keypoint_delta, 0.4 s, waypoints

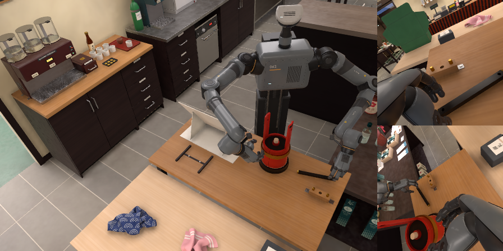R 205 1053 936, 48 35 80, 38 74 -55, 43, tips 17 17 123, 26 76 125, 6 77 125, -13 40 67. L 609 1319 946, -20 98 3, 39 5 92, 38, tips 17 -19 124, 26 -74 125, 6 -74 125, -13 -40 67. Base. Camera 1361, -8 68 73, 99 12 0

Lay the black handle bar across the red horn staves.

R500500500498497502501504497t500500500i500500500m500500500r500500500 L489497498524502505524507495t500500500i500500499m500500500r500500499 B500500500
